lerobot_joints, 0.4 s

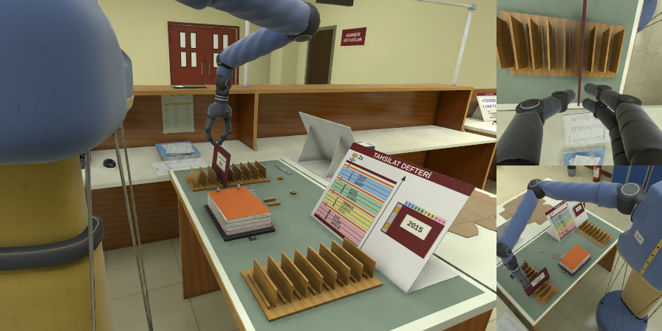R joints 79 56 -98 94 -70 -1 22, 738 -413 968, -3 12 -99, -26 96 13, 13, tips 0 -18 177, 15 18 179, -15 17 178. Torso joints 922. Base. Camera -664 -378 1333, 94 -12 -33, -12 -99 3
{"j1.pos": 79.2, "j2.pos": 56.0, "j3.pos": -98.5, "j4.pos": 93.7, "j5.pos": -70.3, "j6.pos": -0.7, "j7.pos": 21.5, "grip.pos": 8, "thumb_x.pos": 0.0, "thumb_y.pos": -18.0, "thumb_z.pos": 176.8, "index_x.pos": 15.2, "index_y.pos": 17.8, "index_z.pos": 178.5, "middle_x.pos": -15.2, "middle_y.pos": 16.6, "middle_z.pos": 178.5, "t1.pos": 922.0, "forward.pos": 0.0, "left.pos": 0.0, "turn_left.pos": 0.0}

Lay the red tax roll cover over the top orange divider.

{"j1.pos": 78.4, "j2.pos": 55.6, "j3.pos": -98.5, "j4.pos": 93.0, "j5.pos": -69.3, "j6.pos": -0.8, "j7.pos": 20.6, "grip.pos": 0, "thumb_x.pos": 0.0, "thumb_y.pos": -10.4, "thumb_z.pos": 176.8, "index_x.pos": 15.2, "index_y.pos": 8.6, "index_z.pos": 178.4, "middle_x.pos": -15.2, "middle_y.pos": 7.4, "middle_z.pos": 178.5, "t1.pos": 922.0, "forward.pos": 0.0, "left.pos": 0.0, "turn_left.pos": 0.0}
